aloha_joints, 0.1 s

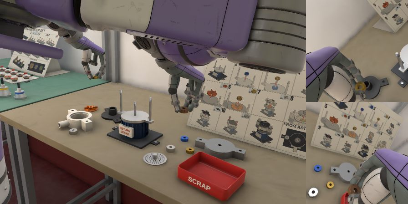R joints 84 58 -87 130 38 -92 98, 420 -205 171, 1 1 -100, 90 -43 0, 18, tips 15 30 124, 24 61 125, 7 64 126, -10 43 56. L joints 103 60 -105 121 52 -55 59, 459 177 185, 0 1 -100, -97 26 0, 14, tips 16 -33 124, 24 -63 125, 6 -60 125, -10 -43 56. Torso joints 521. Base. Camera -167 -525 416, 77 55 -33, 59 -81 3
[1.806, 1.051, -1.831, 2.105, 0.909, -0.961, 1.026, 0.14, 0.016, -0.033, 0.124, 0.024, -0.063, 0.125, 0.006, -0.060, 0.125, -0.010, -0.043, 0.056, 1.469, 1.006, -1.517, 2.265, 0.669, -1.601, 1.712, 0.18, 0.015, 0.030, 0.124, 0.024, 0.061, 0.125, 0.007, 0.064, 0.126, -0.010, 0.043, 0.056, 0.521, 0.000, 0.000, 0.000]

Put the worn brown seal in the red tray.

[1.807, 1.051, -1.830, 2.105, 0.909, -0.962, 1.026, 0.00, 0.018, -0.044, 0.121, 0.023, -0.055, 0.122, 0.006, -0.058, 0.123, -0.010, -0.043, 0.056, 1.405, 1.093, -1.515, 2.259, 0.632, -1.622, 1.808, 0.03, 0.016, 0.041, 0.121, 0.023, 0.056, 0.124, 0.006, 0.058, 0.123, -0.010, 0.042, 0.056, 0.521, 0.000, 0.000, 0.000]
